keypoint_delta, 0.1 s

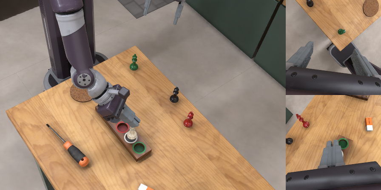R 43 966 590, 67 71 -22, -30 -1 -95, 3. L 124 860 952, -17 95 -26, -97 -10 23, 94. Camera 1084, 6 81 58, 100 -7 0

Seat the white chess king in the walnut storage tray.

R500501501499500495501500504 L500500500500500500500500500
